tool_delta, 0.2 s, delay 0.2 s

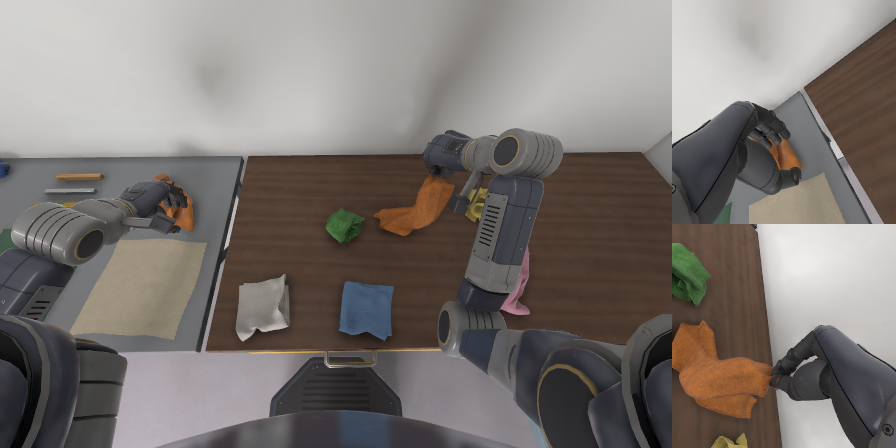R 234 465 440, 27 89 37, -74 -6 67, 0, tips 16 41 125, 22 52 126, 8 51 126, -12 47 122, -28 49 109. L -340 488 333, 0 98 20, 2 20 -98, 40, tips 15 -19 125, 21 -74 125, 4 -74 125, -12 -75 122, -27 -77 109. Base. Head 0 57. Camera 1471, 0 84 54, 100 0 0

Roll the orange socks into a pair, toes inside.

R497497508500501500500t504541476i496476488m497488493r500500500l500500500 L500500500500500500499t500500500i500500500m500500500r500500500l500501500
